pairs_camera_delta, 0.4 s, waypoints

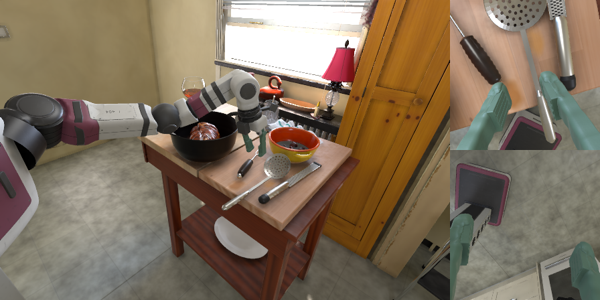R -202 219 99, -3 86 52, 4 52 -85, 100. L 98 -4 747, 22 77 60, 70 30 -65, 32. Camera 559, 3 -86 -52

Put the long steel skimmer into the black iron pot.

R: position x=-1 y=+0 z=+0 | L: position x=+5 y=+72 z=+13 rotation rx=+2.2 ry=-3.0 rz=+4.4
